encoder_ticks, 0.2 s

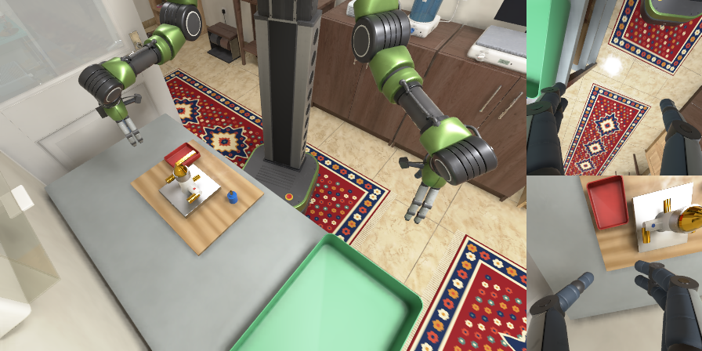R joints 2 20 74 -36 -107 -73, 564 -299 233, 2 3 -100, 44 90 3, 57, tips 0 -38 145, 12 36 147, -12 36 147. L joints 41 33 50 -27 -113 -45, 442 593 210, 0 0 -100, -100 0 0, 126, tips 0 75 145, 12 -74 147, -12 -74 147. Torso joints 844. Base. Camera 943 395 828, -53 -28 -80, -41 91 -5
2076,2275,2892,1633,828,1212,57,0,-38,145,12,36,147,-12,36,147,2513,2419,2618,1741,767,1540,126,0,75,145,12,-74,147,-12,-74,147,844,0,0,2048

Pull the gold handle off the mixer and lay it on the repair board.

2061,2252,2935,1601,836,1153,57,0,-38,146,12,37,147,-12,37,147,2512,2419,2618,1741,767,1541,126,0,75,145,12,-74,147,-12,-74,147,844,0,0,2048
